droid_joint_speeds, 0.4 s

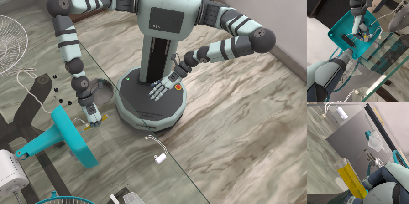R joints 119 43 30 98 7 -1 -76, 573 -223 55, 14 1 -99, 76 64 11, 0, tips 14 35 103, 15 42 104, 5 39 51, -9 36 47. L joints 121 33 44 144 15 49 -50, 386 35 101, 23 -18 -96, -74 60 -29, 25, tips 47 -87 62, 23 -122 80, 4 -126 89, -15 -121 82. Torso joints 638. Camera 1059 -27 1133, -51 3 -86, -13 99 11

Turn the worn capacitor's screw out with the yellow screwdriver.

[0.05, -0.58, -0.05, -0.39, 0.58, -0.56, 0.23, 1.00, 0.000, 0.000, 0.000, 0.000, 0.000, 0.000, 0.000, 0.000, 0.000, 0.000, 0.000, 0.000, 0.00, 0.00, 0.00, 0.00, 0.00, 0.00, 0.00, 0.71, 0.000, 0.000, 0.000, 0.000, 0.000, 0.000, 0.000, 0.009, 0.009, 0.000, 0.000, 0.000, 0.000]
